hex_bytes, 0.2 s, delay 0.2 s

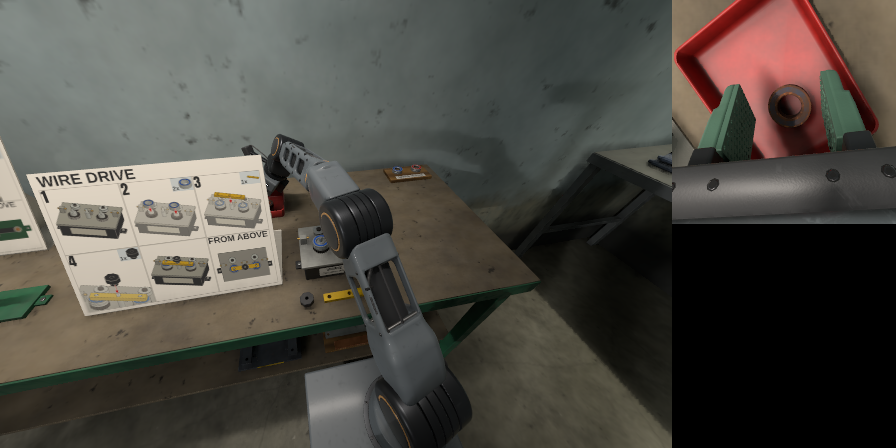R -235 423 594, -56 82 13, 23 0 97, 52. Base. Camera 483, 0 69 73, 100 0 0

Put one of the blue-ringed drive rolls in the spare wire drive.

68C9B16B670E83B94F568800800800
